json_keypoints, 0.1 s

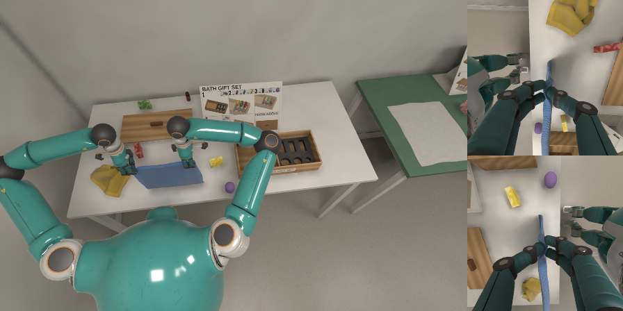R 368 -110 269, 0 1 -100, -100 0 0, 0, tips 0 -9 145, 12 6 147, -12 6 147. L 368 123 268, -1 0 -100, 100 -2 -1, 0, tips 0 10 146, 12 -7 147, -12 -6 148. Base. Camera -106 -244 1101, 50 -5 -86, -12 -99 -2
{"right": {"points": [367.4, -111.1, 388.7, 377.6, -110.0, 268.7, 357.6, -110.1, 268.7], "thumb": [0.0, -9.3, 145.3], "index": [11.5, 6.0, 147.0], "middle": [-11.5, 6.2, 147.0]}, "left": {"points": [368.4, 122.6, 387.5, 377.7, 123.0, 267.5, 357.7, 123.3, 267.6], "thumb": [0.0, 10.0, 145.7], "index": [11.5, -7.1, 147.4], "middle": [-11.5, -5.8, 147.6]}, "base": [0.0, 0.0, 0.000]}

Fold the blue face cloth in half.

{"right": {"points": [367.6, -112.8, 406.7, 377.6, -112.1, 286.7, 357.6, -112.1, 286.7], "thumb": [0.0, 16.4, 130.6], "index": [11.5, -14.9, 135.4], "middle": [-11.5, -15.1, 135.5]}, "left": {"points": [367.6, 119.5, 405.5, 376.7, 120.1, 285.5, 356.7, 120.3, 285.6], "thumb": [0.0, -16.1, 130.9], "index": [11.5, 14.7, 135.6], "middle": [-11.5, 15.3, 135.8]}}
